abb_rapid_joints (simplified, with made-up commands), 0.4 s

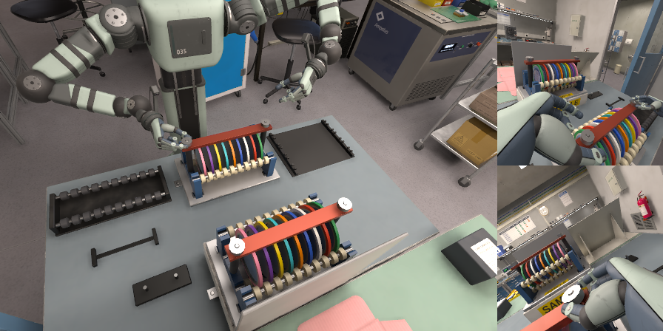R joints 55 66 81 137 -48 39 -51, 478 -126 182, 55 83 -14, 83 -55 -1, 12, tips 12 22 104, 13 56 106, 6 38 52, -8 36 47. L joints 156 58 7 114 -11 -35 -15, 453 181 264, -28 -80 -53, -94 33 0, 34, tips 13 -8 104, 13 -71 105, 6 -36 62, -8 -33 55. Torso joints 765. Base. Camera 1009 -220 734, -55 32 -77, 41 91 9
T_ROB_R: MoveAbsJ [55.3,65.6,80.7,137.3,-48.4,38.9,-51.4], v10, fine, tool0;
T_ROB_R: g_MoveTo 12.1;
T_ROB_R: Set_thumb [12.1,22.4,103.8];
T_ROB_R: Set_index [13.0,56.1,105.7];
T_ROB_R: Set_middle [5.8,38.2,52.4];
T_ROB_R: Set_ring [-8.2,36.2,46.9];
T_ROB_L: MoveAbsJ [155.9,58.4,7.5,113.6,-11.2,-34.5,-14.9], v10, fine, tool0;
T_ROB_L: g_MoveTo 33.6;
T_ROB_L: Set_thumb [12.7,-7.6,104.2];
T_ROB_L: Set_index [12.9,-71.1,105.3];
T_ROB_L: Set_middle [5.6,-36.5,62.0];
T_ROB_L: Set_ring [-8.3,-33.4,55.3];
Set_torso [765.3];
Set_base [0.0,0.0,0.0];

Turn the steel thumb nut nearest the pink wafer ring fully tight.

T_ROB_R: MoveAbsJ [55.2,65.5,80.7,137.3,-48.8,39.0,-51.8], v10, fine, tool0;
T_ROB_R: g_MoveTo 13.6;
T_ROB_R: Set_thumb [12.1,21.4,103.8];
T_ROB_R: Set_index [13.4,57.5,106.5];
T_ROB_R: Set_middle [5.8,37.7,52.7];
T_ROB_R: Set_ring [-8.2,36.3,46.8];
T_ROB_L: g_MoveTo 34.0;
T_ROB_L: Set_thumb [12.5,-7.3,104.1];
T_ROB_L: Set_index [12.9,-70.9,105.3];
T_ROB_L: Set_middle [5.6,-36.5,62.1];
T_ROB_L: Set_ring [-8.1,-34.2,54.7];
Set_base [0.1,-0.1,0.0];
